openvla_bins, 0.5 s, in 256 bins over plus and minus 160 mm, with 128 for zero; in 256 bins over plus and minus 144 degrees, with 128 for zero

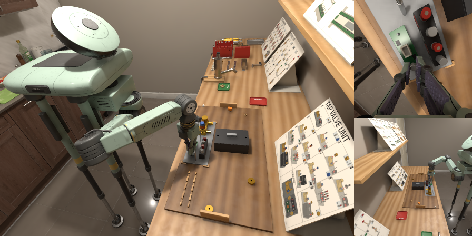R 63 142 908, 12 79 60, 75 33 -58, 10. Base. Camera 727, -12 -79 -60

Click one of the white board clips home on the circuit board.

129 130 127 128 128 128 16 128 128 128
